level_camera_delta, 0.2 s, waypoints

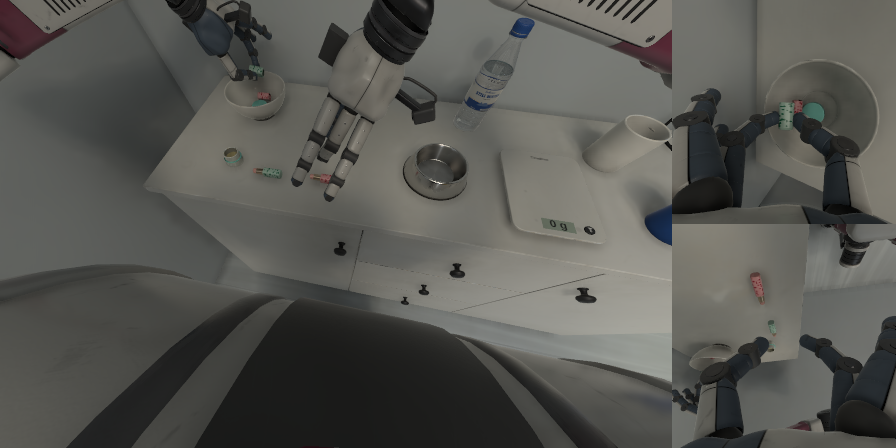R -13 251 277, -44 90 4, -20 -5 -98, 35, tips 0 -27 145, 23 102 129, 0 26 146, -23 102 129. L -196 297 573, 34 85 39, -18 47 -87, 12, tips 0 18 144, 23 -77 145, 0 -11 146, -23 -77 146. Camera 404, 0 89 46, 100 0 0

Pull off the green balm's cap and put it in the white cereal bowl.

R500500500500500500501t500500500i500499500m500500500r500500500 L507514488500500500489t500485494i500500500m500525487r500500500
